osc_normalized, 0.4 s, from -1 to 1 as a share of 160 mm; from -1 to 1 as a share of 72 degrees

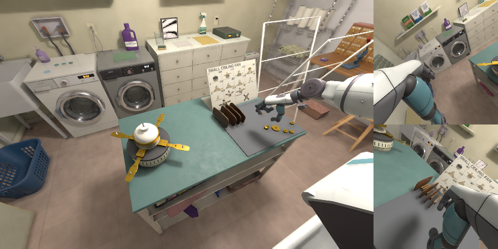R 492 -691 138, 0 0 -100, 95 31 0, 34, tips 23 21 138, 23 95 140, 8 54 93. L 454 477 558, 0 0 -100, -100 0 0, 119, tips 21 14 152, 30 -130 154, 6 -130 154. Base. Head -25 46. Camera 150 -34 685, 63 -29 -72, -42 -91 0

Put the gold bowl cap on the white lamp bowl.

[-0.133, -0.580, -0.281, 0.004, -0.005, -0.161, 0.42, 0.000, 0.000, 0.000, 0.000, 0.000, 0.000, 0.000, 0.000, 0.000, 0.000, 0.000, 0.000, 0.000, 0.000, 0.000, -1.00, 0.000, 0.000, 0.000, 0.000, 0.000, 0.000, 0.000, 0.000, 0.000, 0.000, 0.000, 0.000, 0.000, 0.000]
